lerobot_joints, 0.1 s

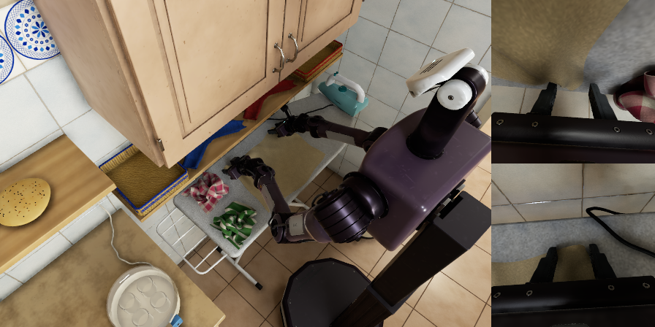R joints 28 2 -9 41 -5 -23 6, 708 -175 896, 70 10 -70, 15 -99 0, 46. L joints 23 3 -35 53 18 -35 30, 661 130 898, 70 10 -70, -14 99 0, 46. Torso joints 945. Base. Camera -73 606 2140, 46 -36 -81, -63 -78 -2
{"right_j1.pos": 28.4, "right_j2.pos": 1.8, "right_j3.pos": -9.4, "right_j4.pos": 41.4, "right_j5.pos": -5.3, "right_j6.pos": -23.3, "right_j7.pos": 5.6, "right_grip.pos": 42, "left_j1.pos": 22.7, "left_j2.pos": 3.5, "left_j3.pos": -34.8, "left_j4.pos": 53.2, "left_j5.pos": 17.9, "left_j6.pos": -34.6, "left_j7.pos": 29.8, "left_grip.pos": 42, "t1.pos": 944.8, "forward.pos": 0.0, "left.pos": 0.0, "turn_left.pos": 0.0}

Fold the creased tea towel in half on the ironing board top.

{"right_j1.pos": 29.1, "right_j2.pos": 2.1, "right_j3.pos": -9.2, "right_j4.pos": 40.1, "right_j5.pos": -5.7, "right_j6.pos": -23.2, "right_j7.pos": 5.5, "right_grip.pos": 42, "left_j1.pos": 22.7, "left_j2.pos": 3.7, "left_j3.pos": -34.5, "left_j4.pos": 53.2, "left_j5.pos": 17.5, "left_j6.pos": -34.6, "left_j7.pos": 29.9, "left_grip.pos": 42, "t1.pos": 944.6, "forward.pos": 0.0, "left.pos": 0.0, "turn_left.pos": 0.0}
